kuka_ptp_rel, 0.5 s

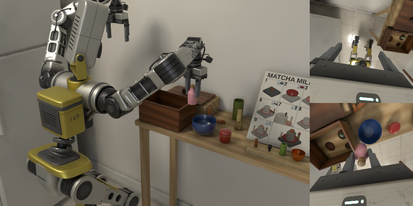R joints 0 128 12 107 130 -90 25, 343 -368 186, 0 -1 -100, -8 -100 1, 38. L joints 152 17 -111 69 -35 111 -128, 367 91 358, 0 0 -100, 0 -100 0, 110. Torso joints 243. Base. Camera -776 -1082 733, 70 58 -41, 63 -77 -1

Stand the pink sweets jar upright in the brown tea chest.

R: PTP_REL {A1 -4.67, A2 3.76, A3 10.89, A4 7.92, A5 4.67, A6 3.58, A7 5.75}
R: GRIP(27.6)
L: PTP_REL {A1 0.04, A2 -0.13, A3 0.03, A4 -0.32, A5 0.03, A6 0.21, A7 -0.08}
SET_torso({t1 -1.2})
